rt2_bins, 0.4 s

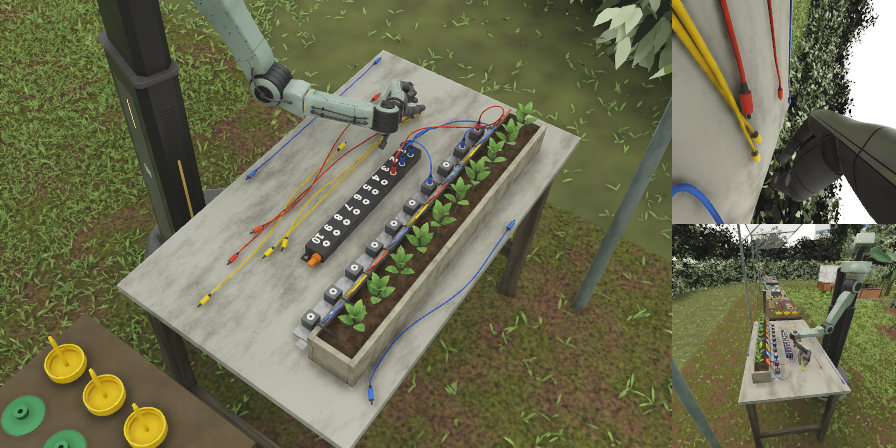R 575 -337 858, 88 -8 -47, 10 99 3, 8, tips 19 37 149, 21 75 150, 8 53 90, -13 48 79. Base. Camera -545 -1541 2270, 36 52 -77, 83 -56 0

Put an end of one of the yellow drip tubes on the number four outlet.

0 126 130 119 128 128 128 238 128 128 128 128 128 128 128 128 128 128 128 128 128 128 128
